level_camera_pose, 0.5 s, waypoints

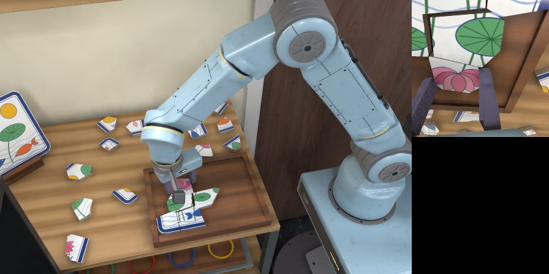R -88 757 552, 0 100 -1, -86 -1 -51, 53. Base. Camera 1648, 0 73 69, 100 1 0
R478689388500600499414499449053 B500500500

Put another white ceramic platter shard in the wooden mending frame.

R478689388501600499414500449068
